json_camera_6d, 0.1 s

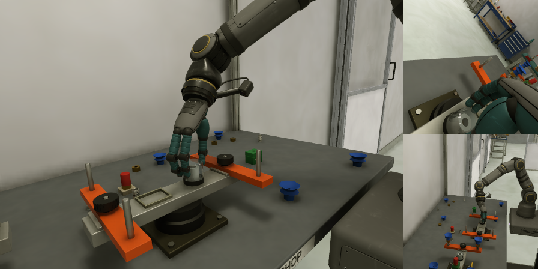R -15 53 406, 5 97 24, -50 23 -83, 43, tips 12 11 105, 17 67 105, 3 67 105. Base. Camera 247, -6 -97 -23
{"arm": {"position": [-0.015, 0.053, 0.406], "rotation": [0.864, 0.078, -0.497, -0.500, 0.234, -0.834], "gripper": 0.043, "thumb": [0.012, 0.011, 0.105], "index": [0.017, 0.067, 0.105], "middle": [0.003, 0.067, 0.105]}, "base": [0.000, 0.000, 0.000]}

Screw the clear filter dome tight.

{"arm": {"position": [-0.014, 0.054, 0.408], "rotation": [0.996, -0.070, 0.062, 0.077, 0.232, -0.970], "gripper": 0.043, "thumb": [0.012, 0.011, 0.105], "index": [0.017, 0.067, 0.105], "middle": [0.003, 0.067, 0.105]}, "base": [0.000, 0.000, 0.000]}
